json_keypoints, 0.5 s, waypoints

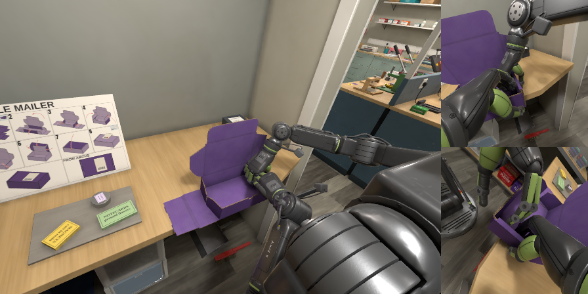R 467 -23 880, 3 -17 -98, -23 96 -17, 12, tips 16 32 123, 21 59 123, 4 60 124, -12 59 121, -27 65 109. L 385 -17 928, 36 -43 -83, -93 -11 -34, 49, tips 15 -15 125, 21 -79 125, 4 -79 125, -13 -80 122, -27 -82 109. Base. Camera 8 404 1454, 73 -37 -58, -39 -91 10
{"right": {"points": [462.8, -2.9, 998.2, 470.2, -38.5, 882.8, 462.9, -8.3, 877.3], "thumb": [16.2, 32.5, 123.4], "index": [20.6, 58.6, 123.2], "middle": [3.8, 59.5, 124.0], "ring": [-12.3, 58.9, 121.2], "little": [-27.0, 65.2, 108.7]}, "left": {"points": [341.9, 35.2, 1027.5, 352.3, -20.4, 916.1, 417.1, -12.9, 940.0], "thumb": [15.0, -14.5, 124.7], "index": [21.0, -79.0, 125.4], "middle": [4.1, -78.9, 125.4], "ring": [-12.5, -79.9, 121.8], "little": [-27.1, -81.6, 109.4]}, "base": [0.0, 0.0, 0.000]}

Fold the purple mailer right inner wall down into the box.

{"right": {"points": [467.0, -30.7, 1016.4, 469.9, -50.1, 895.8, 464.0, -5.4, 897.0], "thumb": [15.2, 26.5, 124.4], "index": [20.6, 67.0, 125.3], "middle": [3.8, 66.5, 125.0], "ring": [-12.3, 67.9, 121.2], "little": [-27.0, 69.2, 108.7]}, "left": {"points": [349.9, 62.6, 1048.8, 351.0, 26.5, 929.2, 417.3, 27.0, 949.9], "thumb": [15.0, -14.3, 124.7], "index": [21.0, -79.0, 125.5], "middle": [4.1, -78.2, 125.0], "ring": [-12.5, -79.7, 121.7], "little": [-27.8, -81.8, 110.1]}, "base": [-0.1, -0.1, 0.000]}
